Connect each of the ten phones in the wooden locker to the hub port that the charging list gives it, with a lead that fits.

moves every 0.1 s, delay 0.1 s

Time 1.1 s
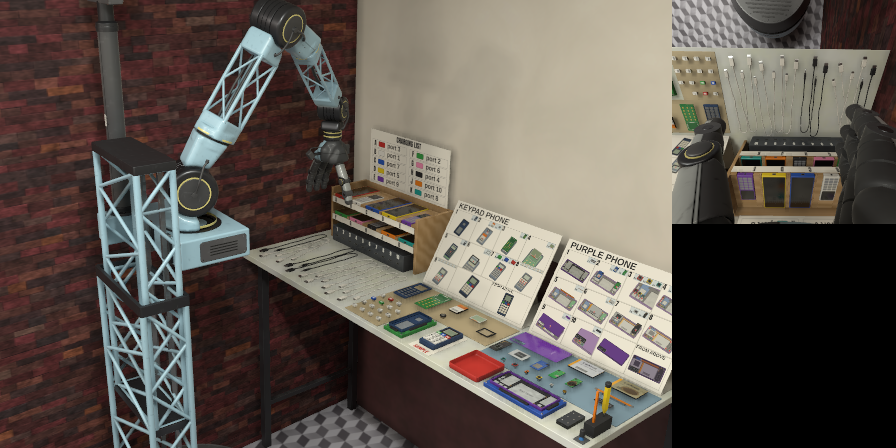C520 R497695850499600499442500582152t500408676i530590678m500590678r470590678e460551770

hold
Ri500503499r500503499
Ri500513494r500513494
Ri500520490r500520490
Ri500527483r500527483
Ri500521485r500521485
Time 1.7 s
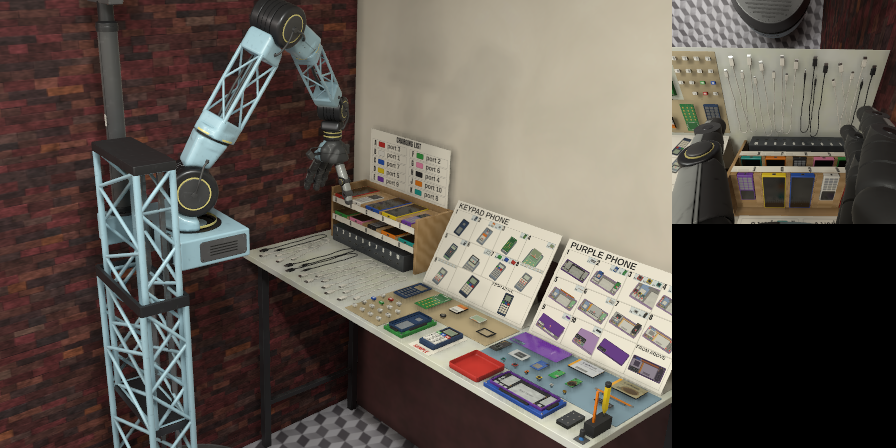C520 R497695850499600499442500582152t500407676i530610668m500590678r470610668e460551770

Ri500514489r500514489
Ri500507494r500507494
hold
hold
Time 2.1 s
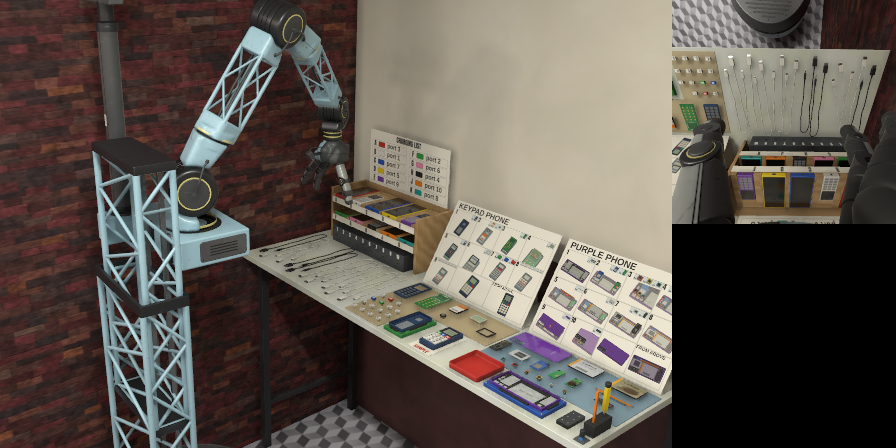C520 R497695850499600499442500582152t500407676i530624657m500590678r470624657e460551770

R500500500500504500500t500504500m500497500
R500500500500509500500t500507500m500493500
R500502499500516500500t500510500m500490500
R500504498499522500500t500510499m500490499
R501506498499526500500t500509499m500490499
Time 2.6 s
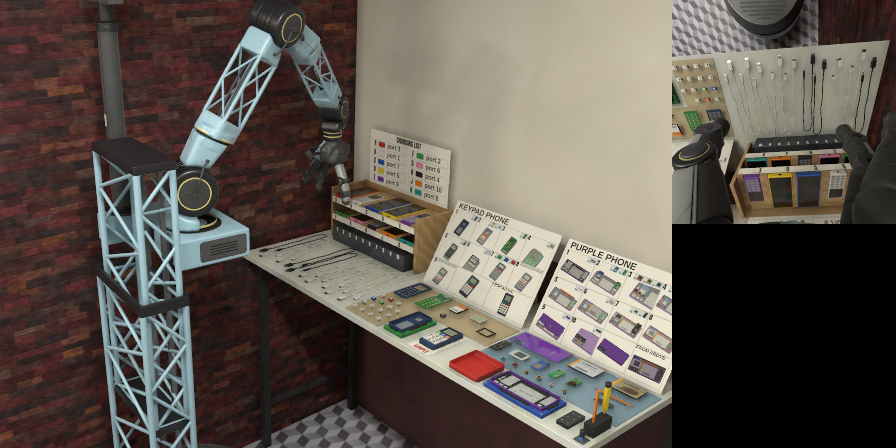C520 R497695850499600499452500588144t500415676i530625657m500583679r470625657e459551771

R501507498499527500500t500508500m500490500
R501509497499527500500t500507500m500490500
R502510496499527500500t500506500m500489500
R502512496499527500500t500507500m500489500
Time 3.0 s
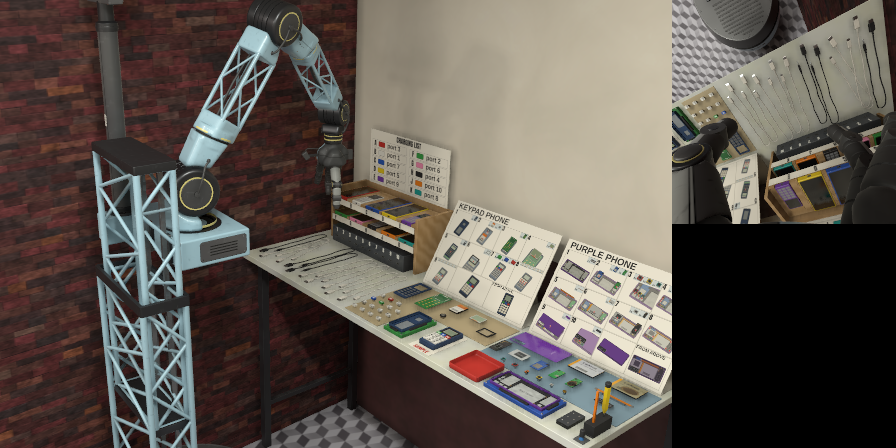C520 R497698849499600498492502600118t500426676i530625657m500568678r470625657e457551776

R502513496499527500500t500507500m500489500
R501514495499527500500t500508499m500489500
R501515495499527499500t500509499m500489500
R502517494499526499500t500509500m500489498
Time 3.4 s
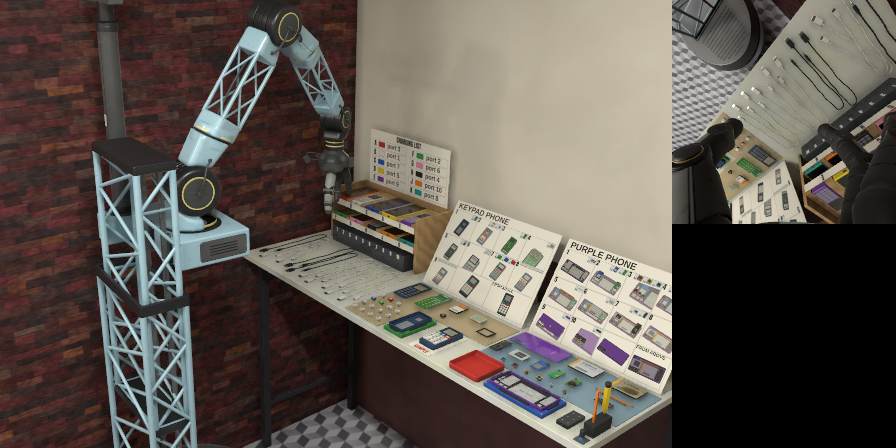C520 R498704847498600497530504595097t500434676i530625657m500554678r470625657e457553780

R502518494498526499500t500509500m500489492
R502518494498527500500t500509500m500489487
R502518494498527499500t500509500m500490485
R501519493499526499500t500509499m500490490
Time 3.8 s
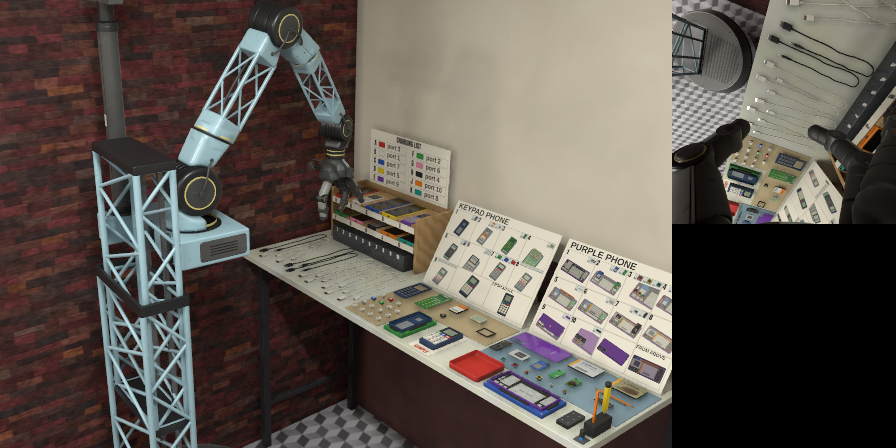C520 R499711845497600495563506577071t500444676i530625657m500539667r470625657e457555786

R501521493498526499500t500510494m500490495
R502522493498527499500t500511489m500490499
R502522493498527499500t500511485m500495499
R502523492498526498500t500510487m500495500
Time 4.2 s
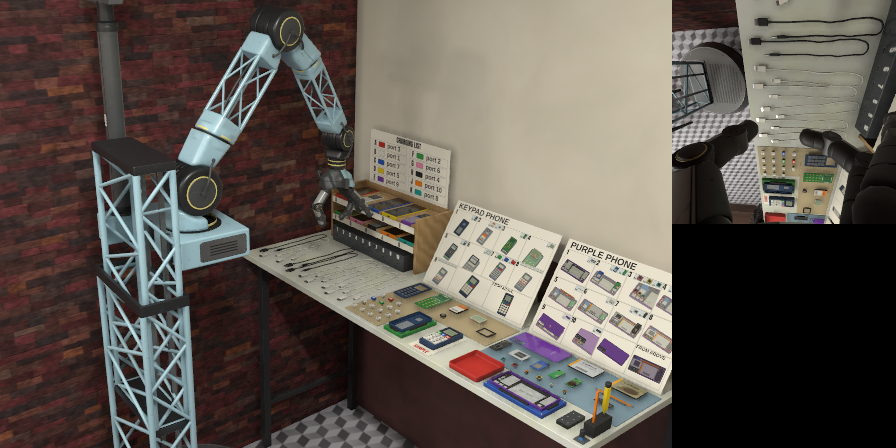C520 R499719842496600493587507548046t500458668i530625657m500527660r470625657e458559793

R502523491498526498500t500510492m500495500
R501525492498526498500t500508497
R501525491497527498500t500506500
R501526491497527498500t500505501
